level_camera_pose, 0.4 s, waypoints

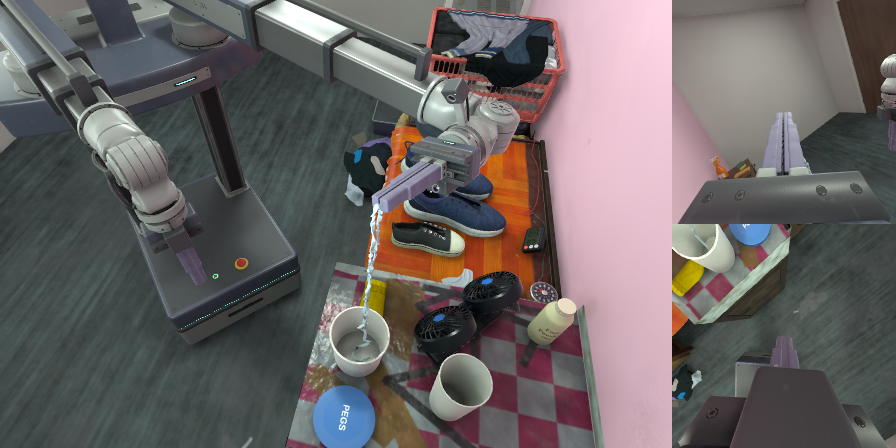R -245 620 358, 11 98 -18, -85 0 -53, 0. L 55 355 305, -71 -14 -69, -69 32 65, 1. Camera 912, -1 80 61, 100 1 0
R439655339511598482415500447000 L514589326429486431431532565001

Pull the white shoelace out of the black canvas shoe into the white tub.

L514611326430523433440531574000
